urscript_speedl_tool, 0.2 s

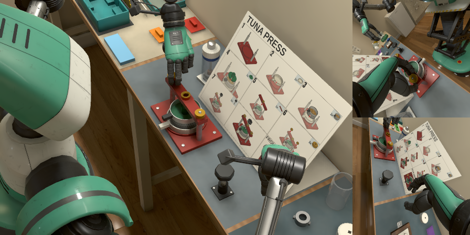R 187 872 608, 0 100 -1, 22 1 98, 34, tips 15 22 124, 23 71 126, 6 71 125, -10 40 66, -21 39 60. L -19 917 1003, 0 100 0, -17 0 99, 33, tips 15 -23 124, 24 -71 125, 7 -71 125, -10 -40 64, -21 -40 58. Base. Camera 1041, -1 74 68, 100 1 0

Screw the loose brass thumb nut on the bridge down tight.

speedl(in_tool([0.000, 0.000, 0.000, 0.00, 0.00, 0.00]), a=5) # right
rq_move(165) # right
set_thumb([0.000, 0.000, 0.000]) # right
set_index([0.000, 0.000, 0.000]) # right
set_middle([0.000, 0.000, 0.000]) # right
set_ring([0.000, 0.000, 0.000]) # right
set_little([0.000, 0.000, 0.000]) # right
speedl(in_tool([-0.002, 0.003, 0.000, -0.01, -0.01, -2.09]), a=5) # left
rq_move(168) # left
set_thumb([0.000, 0.000, 0.000]) # left
set_index([0.000, 0.000, 0.000]) # left
set_middle([0.000, 0.000, 0.000]) # left
set_ring([0.000, 0.001, 0.005]) # left
set_little([0.000, 0.000, 0.000]) # left
set_base([0.000, 0.000, 0.00])
